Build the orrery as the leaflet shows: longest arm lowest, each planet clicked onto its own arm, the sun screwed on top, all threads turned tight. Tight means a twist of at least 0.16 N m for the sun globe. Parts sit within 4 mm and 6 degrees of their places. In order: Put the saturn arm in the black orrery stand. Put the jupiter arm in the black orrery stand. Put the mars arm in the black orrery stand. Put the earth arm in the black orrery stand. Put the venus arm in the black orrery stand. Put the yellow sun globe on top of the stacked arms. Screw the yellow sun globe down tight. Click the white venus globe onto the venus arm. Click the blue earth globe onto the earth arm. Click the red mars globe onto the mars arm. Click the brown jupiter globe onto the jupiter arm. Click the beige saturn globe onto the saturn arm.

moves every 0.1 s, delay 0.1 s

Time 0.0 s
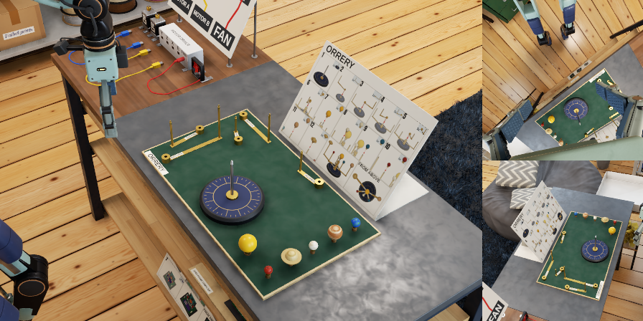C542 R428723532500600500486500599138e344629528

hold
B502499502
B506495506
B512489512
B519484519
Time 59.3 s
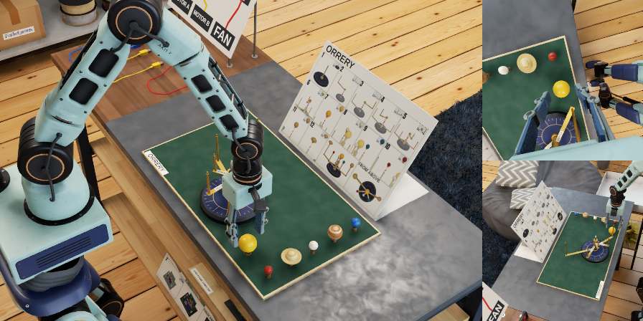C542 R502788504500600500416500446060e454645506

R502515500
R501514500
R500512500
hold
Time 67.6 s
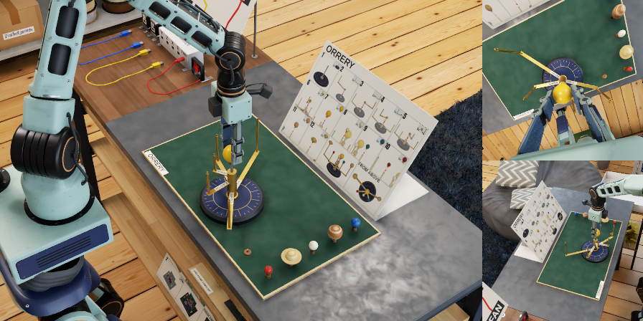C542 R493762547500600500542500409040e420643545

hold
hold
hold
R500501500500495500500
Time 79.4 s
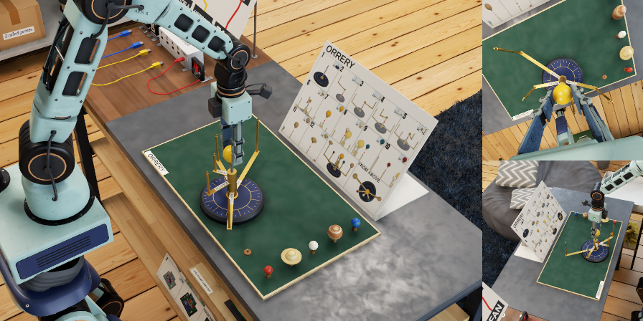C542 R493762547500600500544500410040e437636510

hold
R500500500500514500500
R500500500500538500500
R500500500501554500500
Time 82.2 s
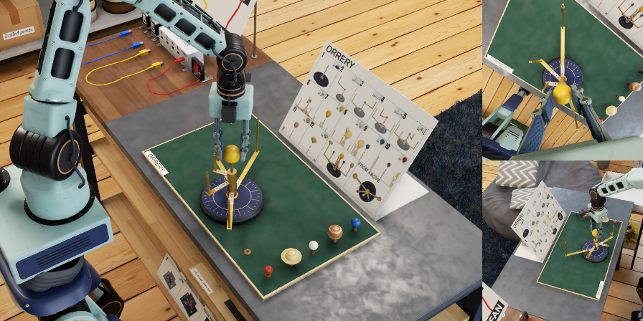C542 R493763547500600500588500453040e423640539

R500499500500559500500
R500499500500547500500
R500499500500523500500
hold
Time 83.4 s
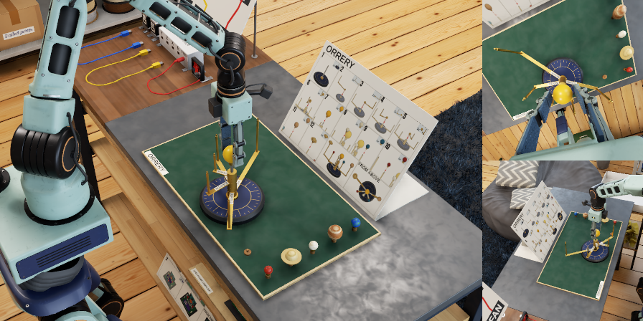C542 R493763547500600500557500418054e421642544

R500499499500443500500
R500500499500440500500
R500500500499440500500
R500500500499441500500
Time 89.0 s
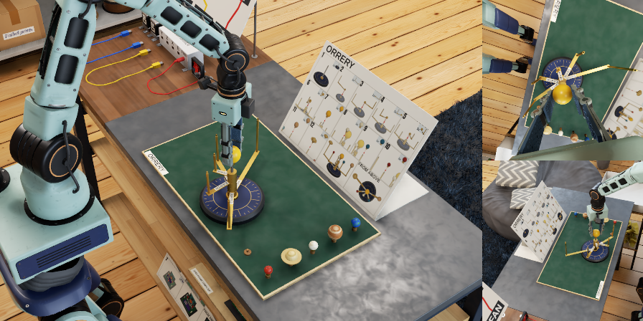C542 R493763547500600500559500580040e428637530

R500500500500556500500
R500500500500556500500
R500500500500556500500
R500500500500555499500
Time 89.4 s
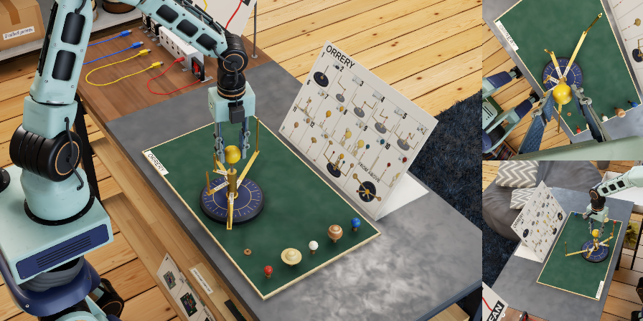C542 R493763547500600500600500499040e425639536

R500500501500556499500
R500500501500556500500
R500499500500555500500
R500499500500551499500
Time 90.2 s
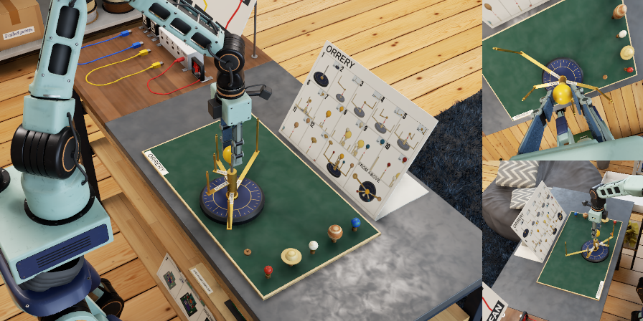C542 R493763547500600500543500410040e420643546

R500499500500501500514
hold
hold
hold
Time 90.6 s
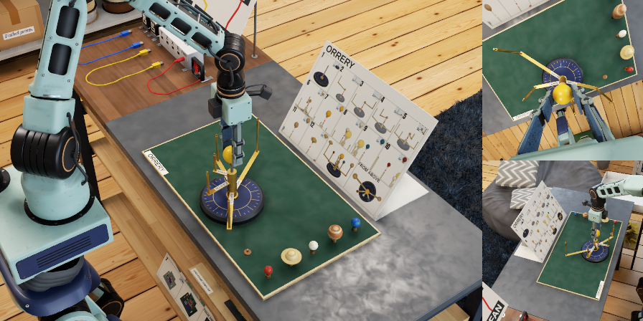C542 R493763547500600500542500409054e420643546

hold
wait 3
R500501500
hold
R500501500
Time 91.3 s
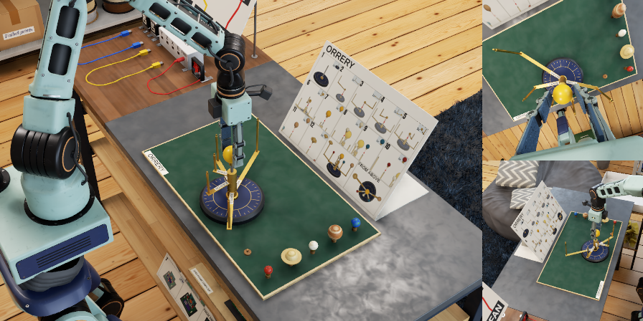C542 R493763547500600500542500409054e420644546

hold
hold
R500492500
R500482500
R501469499500498500500
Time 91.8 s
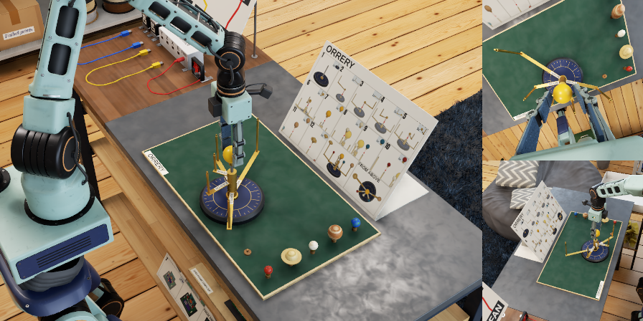C542 R493760547500600500542500409054e419642544

R504464496500495500495
R516477485500492500500
R529498474499490500496
R536515469499490501500
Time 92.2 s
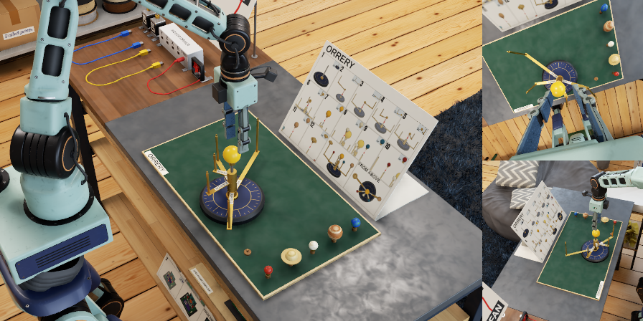C542 R500750541500600500552500414048e421640540

R536522468500491501500
R534523468500492500500
R534523468500492499495
R535524469500492499500
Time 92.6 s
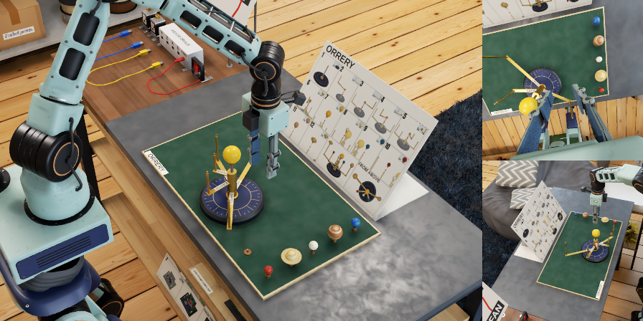C542 R517761526499600500564501423043e439648540

R536525468500492499500
R535524469500492499500
R534524469500491499496
R533526471500491499500
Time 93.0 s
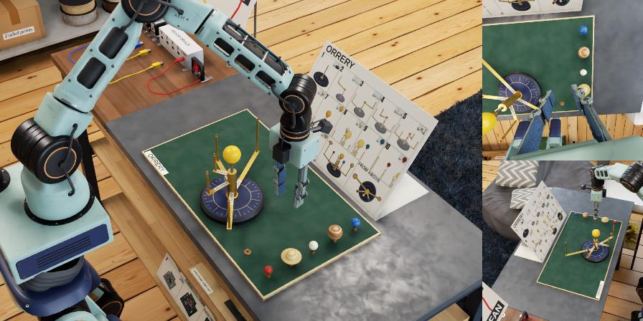C542 R532772512499600500573501432039e457658536

R531530472500492499500
R524535479500495499500
R516538486500497498500
R508532494
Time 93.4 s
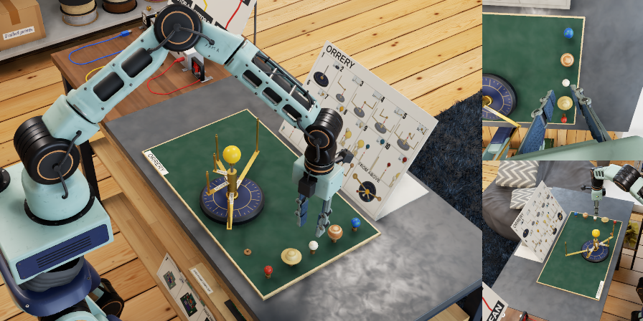C542 R541785505499600500577501437039e470670530

R502523498500500499500
R500511500
hold
hold
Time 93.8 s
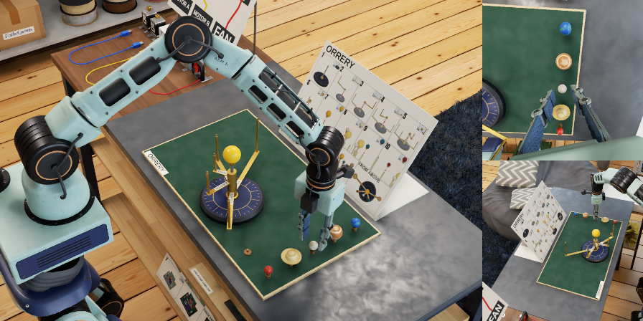C542 R541791504500600500578500437039e473673530

hold
hold
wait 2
R501506501
R502513502e504510504
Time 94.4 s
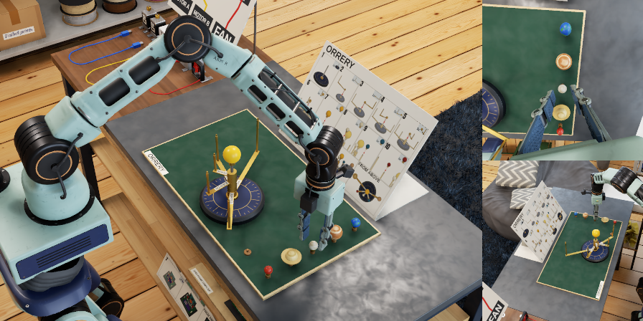C542 R541793504500600500577500437039e473674530

R501516501
R500513501
R500507500
hold
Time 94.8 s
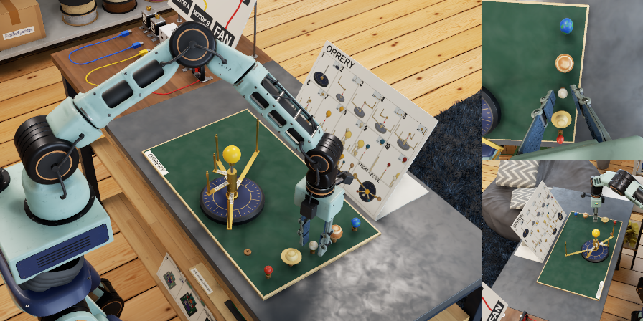C542 R541798505500600500577500437039e475677531

hold
R500500500500500500461
hold
hold
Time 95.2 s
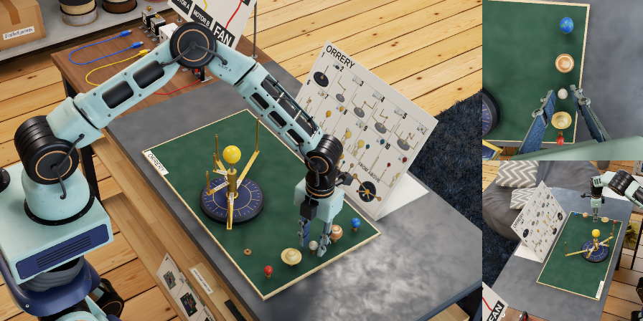C542 R542798505500600500577500437026e475677531

hold
hold
hold
hold
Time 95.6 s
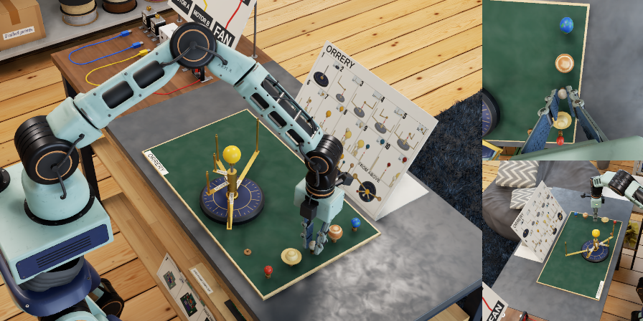C542 R542798505500600500577500437019e475677531

hold
R500493500
R500484500500499500500
R500473500500495500500
R499463500500489500500
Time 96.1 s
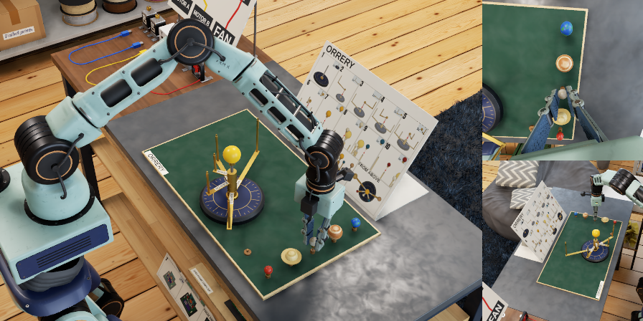C542 R542789505500600500581500441019e473673531

R496455503500481500500
R490452508500473501500
R480459516499469501500
R470469524499467501500
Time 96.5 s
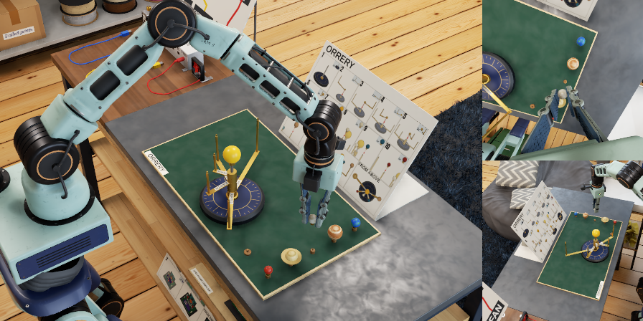C542 R537772508501600500596499472019e463660529

R463476530500468501500
R461480532500470501500
R460481533500470501500
R460481533500470501500
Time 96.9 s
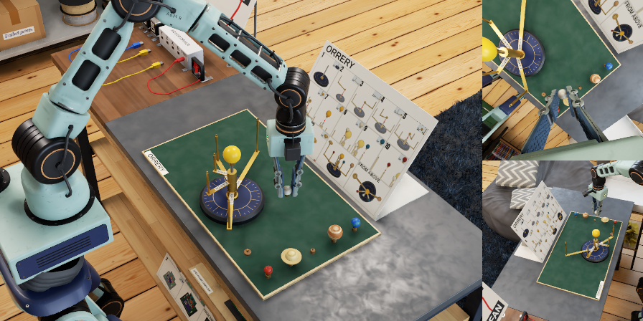C542 R518761523501600500597499525019e446646529

R460481532500471502500
R460482532499471502500
R460482533500471501500
R460482533500471501500
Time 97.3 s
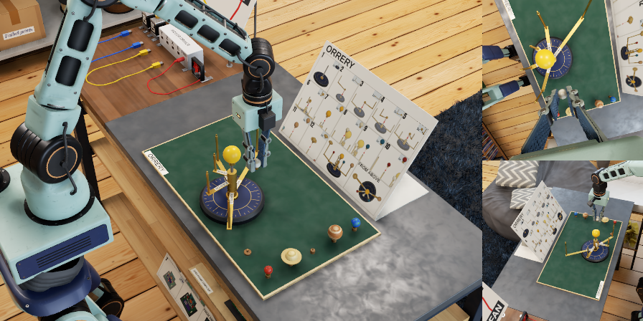C542 R503754536501600500580499560019e430636524

R460483532500470501500
R462488532500470501500
R469504526500476501500
R477520519500483501500
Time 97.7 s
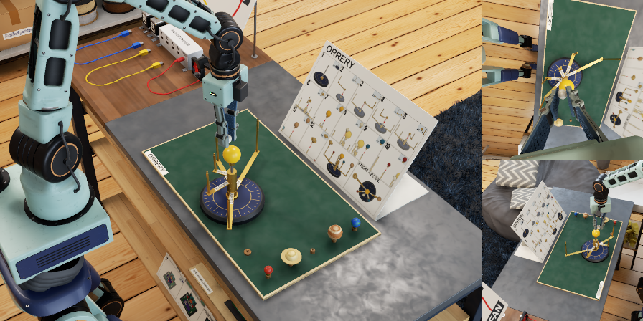C542 R486752549501600500546500589019e420632519

R488526510500492501500
R496522504
R499512501
hold
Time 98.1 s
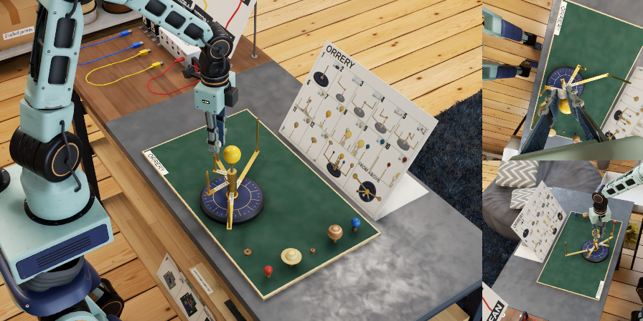C542 R484759551500600500542501591019e422634523

hold
hold
hold
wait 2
R498501501500500499500
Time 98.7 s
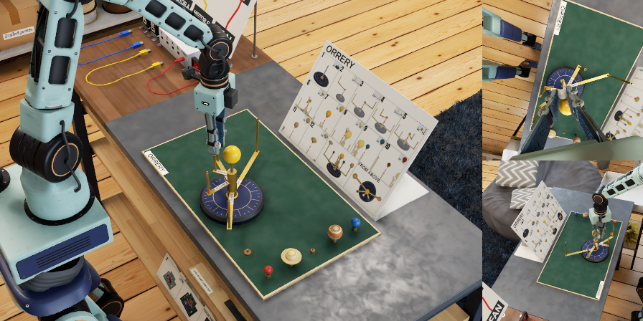C542 R484759551500600500542500591019e422634523

R495503503499500498500
R495504503499500498500
R497504502
R499504500
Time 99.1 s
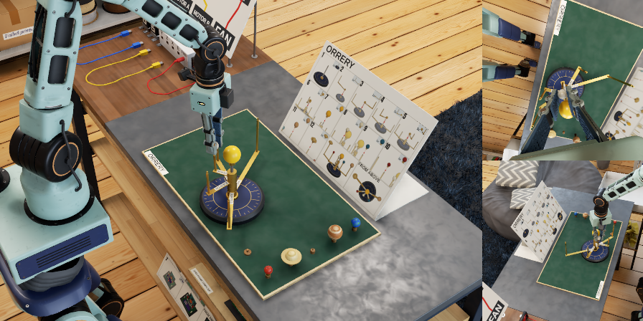C542 R482761552502600499543500591019e421633523

R500504500
R500504500
R500504500
R500505500500500499500
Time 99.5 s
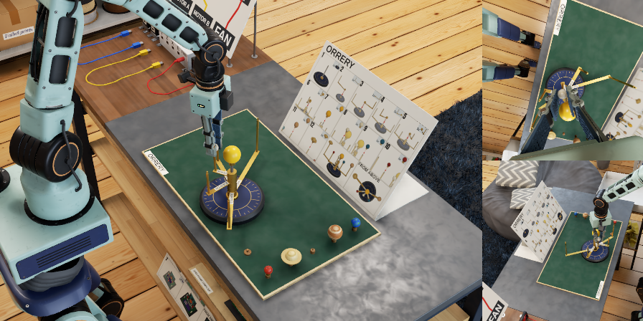C542 R482762552502600499543500591019e422634524

R500505500
R500503500499500499500
R500502500
hold
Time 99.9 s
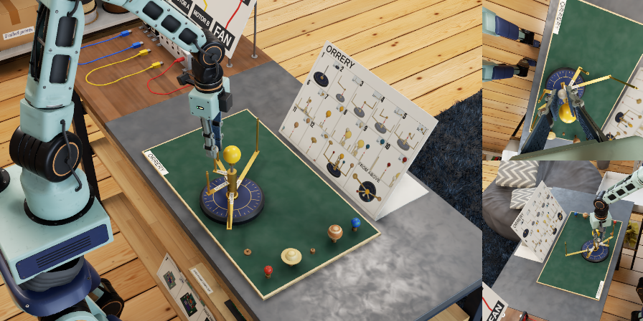C542 R482764552504600498543500590019e422634525

hold
R500503500
R500505500500500499500
R499506500
R499508500499499499500
R499509500499500499500
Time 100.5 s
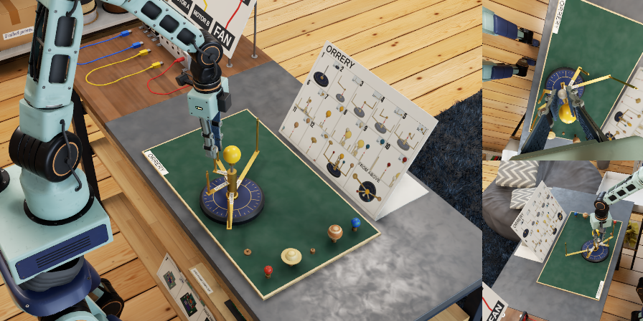C542 R482764552505600498542500591019e421634525

R499509500499500499500
hold
R500509499
hold
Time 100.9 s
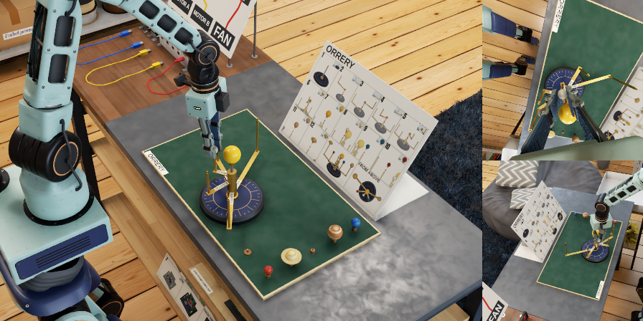C542 R481764553507600498542499591019e421634525

hold
R501505499500500502500
R502501498501500503500
R501498498501500503500
R501496499500500502500
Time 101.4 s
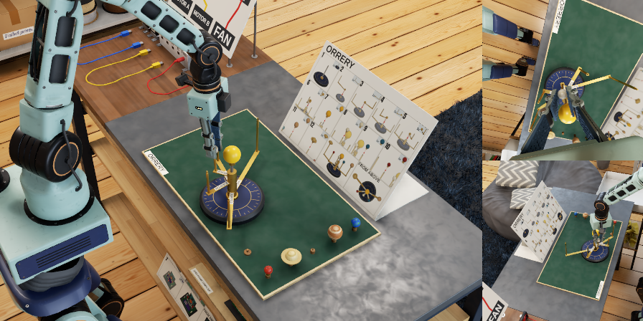C542 R482764552504600499542499591019e422634524

R500496500
R500498500
hold
hold
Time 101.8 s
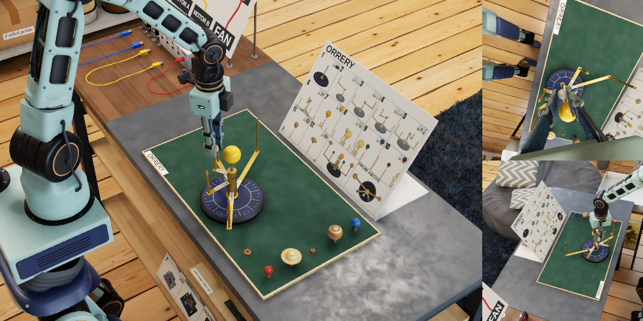C542 R482763552503600499542500591019e422634524

R500501499
R500503500500500500515
hold
R500501500
hold
